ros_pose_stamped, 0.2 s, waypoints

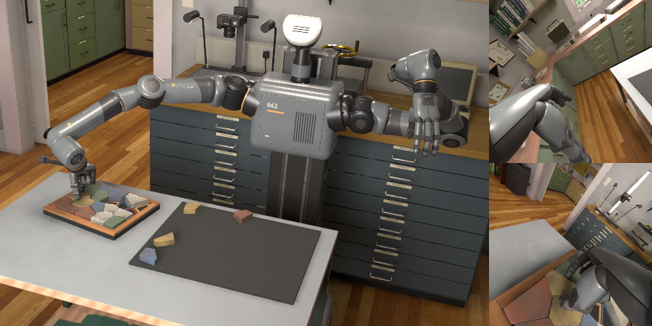R 460 -603 52, -2 -2 -100, -99 -14 2, 21, tips 16 20 124, 26 69 125, 6 45 63, -13 42 57. L 371 401 384, 0 0 -100, -96 -29 0, 96, tips 17 13 122, 29 -106 123, 6 -107 125, -18 -107 121. Base. Camera 1947 373 990, -87 -25 -42, -30 95 6
right_pose: {position: {x: 0.4595, y: -0.6029, z: 0.0524}, orientation: {x: 0.757, y: -0.654, z: 0.000, w: 0.013}}
right_gripper: {position: 0.0207}
right_thumb: {thumb_x: 0.0163, thumb_y: 0.0199, thumb_z: 0.1238}
right_index: {index_x: 0.0255, index_y: 0.0692, index_z: 0.1254}
right_middle: {middle_x: 0.0056, middle_y: 0.0449, middle_z: 0.0629}
right_ring: {ring_x: -0.0135, ring_y: 0.0420, ring_z: 0.0569}
left_pose: {position: {x: 0.3706, y: 0.4008, z: 0.3840}, orientation: {x: 0.803, y: -0.595, z: 0.000, w: 0.000}}
left_gripper: {position: 0.0960}
left_thumb: {thumb_x: 0.0169, thumb_y: 0.0127, thumb_z: 0.1220}
left_index: {index_x: 0.0291, index_y: -0.1060, index_z: 0.1235}
left_middle: {middle_x: 0.0056, middle_y: -0.1069, middle_z: 0.1246}
left_ring: {ring_x: -0.0180, ring_y: -0.1070, ring_z: 0.1210}
base: {forward: 0.0000, left: 0.0000, turn_left: 0.000}

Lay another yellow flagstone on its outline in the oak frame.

right_pose: {position: {x: 0.4596, y: -0.6030, z: 0.0524}, orientation: {x: 0.757, y: -0.654, z: 0.000, w: 0.013}}
right_gripper: {position: 0.0237}
right_thumb: {thumb_x: 0.0163, thumb_y: 0.0179, thumb_z: 0.1238}
right_index: {index_x: 0.0255, index_y: 0.0733, index_z: 0.1254}
right_middle: {middle_x: 0.0056, middle_y: 0.0450, middle_z: 0.0629}
right_ring: {ring_x: -0.0133, ring_y: 0.0412, ring_z: 0.0577}
left_pose: {position: {x: 0.3703, y: 0.4010, z: 0.3841}, orientation: {x: 0.803, y: -0.595, z: 0.000, w: 0.000}}
base: {forward: 0.0001, left: 0.0000, turn_left: -0.001}
